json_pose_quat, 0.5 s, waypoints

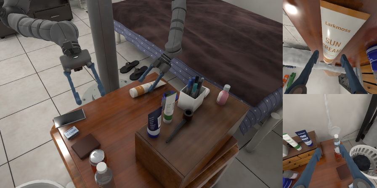R 695 -252 319, 84 5 -54, 6 -100 0, 68. L 464 85 48, 10 -70 -70, 99 14 0, 80. Camera 1197 -306 812, -63 31 -71, 43 90 1
{"right": {"position": [0.695, -0.252, 0.319], "rotation": [0.015, -0.876, -0.023, -0.481], "gripper": 0.068}, "left": {"position": [0.464, 0.085, 0.048], "rotation": [0.290, 0.603, 0.699, -0.253], "gripper": 0.080}}

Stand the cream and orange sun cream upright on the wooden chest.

{"right": {"rotation": [0.015, -0.876, -0.024, -0.482]}, "left": {"position": [0.468, 0.072, 0.023], "rotation": [0.290, 0.603, 0.700, -0.249]}}
